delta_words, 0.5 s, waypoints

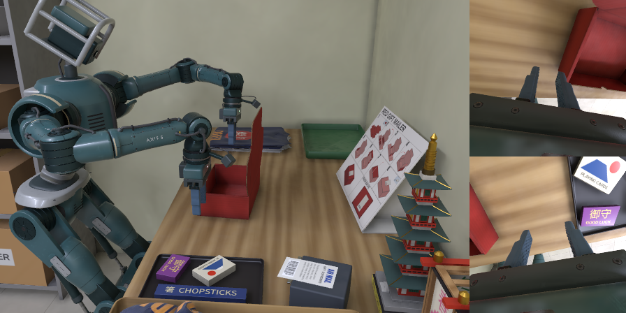R -96 493 976, 0 100 1, -14 1 -99, 55. L -14 475 1446, -2 99 -14, -16 -15 -98, 28. Base. Camera 617, 0 35 94, 100 1 0

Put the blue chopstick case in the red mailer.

R right 3 down 28 near 198 ccw 2 L right 0 B500500500
